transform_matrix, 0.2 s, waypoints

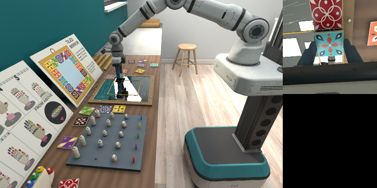R 741 -121 39, 0 0 -100, -13 -99 0, 55. Base. Camera 608 867 502, 0 -85 -53, -100 2 -3
matrix: 0.992 -0.127 -0.004 0.741 -0.127 -0.992 0.003 -0.121 -0.004 -0.002 -1.000 0.039; gripper: 0.055
base: 0.000 0.000 0.000

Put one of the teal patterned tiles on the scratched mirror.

matrix: 0.992 -0.126 -0.004 0.742 -0.126 -0.992 0.003 -0.121 -0.004 -0.002 -1.000 0.032; gripper: 0.047
